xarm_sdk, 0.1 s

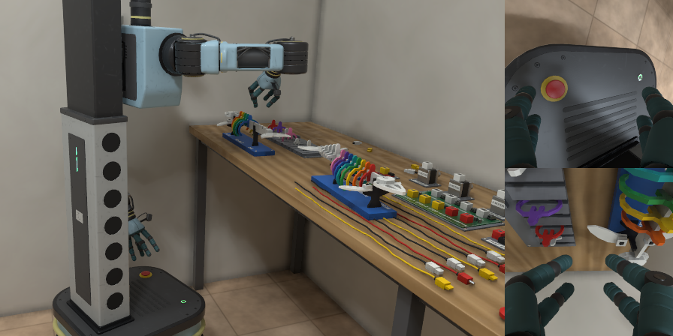R 532 -46 908, 18 54 -82, -94 33 1, 35, tips 18 -25 131, 19 26 131, -19 25 131, -19 -26 131. L 126 108 345, 19 -49 -85, -5 -87 49, 112, tips 19 66 131, 19 -66 131, -19 -66 131, -19 66 131. Base. Camera -764 -1355 1173, 67 69 -27, 73 -68 5
right.set_servo_cartesian([531.7, -46.1, 908.1, 179.3, 34.9, -109.7])
right.set_gripper_position(266)
right.move_thumb(18.4, -25.4, 131.0)
right.move_index(18.6, 25.8, 131.3)
right.move_middle(-18.6, 25.3, 131.0)
right.move_ring(-18.6, -25.6, 130.9)
left.set_servo_cartesian([126.3, 107.6, 344.7, 149.7, -11.1, 3.0])
left.set_gripper_position(850)
left.move_thumb(18.6, 66.1, 131.0)
left.move_index(18.6, -66.1, 131.0)
left.move_middle(-18.6, -66.1, 131.0)
left.move_ring(-18.6, 66.1, 131.0)
base.move(0.0, 0.0, 0.0)

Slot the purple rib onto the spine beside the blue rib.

right.set_servo_cartesian([589.0, -65.4, 884.4, 179.6, 34.9, -109.8])
right.set_gripper_position(267)
right.move_thumb(18.4, -26.0, 131.0)
right.move_index(18.6, 26.3, 131.3)
right.move_middle(-18.6, 25.0, 131.1)
right.move_ring(-18.6, -25.7, 130.9)
left.set_servo_cartesian([126.1, 107.5, 344.8, 149.7, -11.2, 3.0])
base.move(-0.1, 0.0, 0.0)
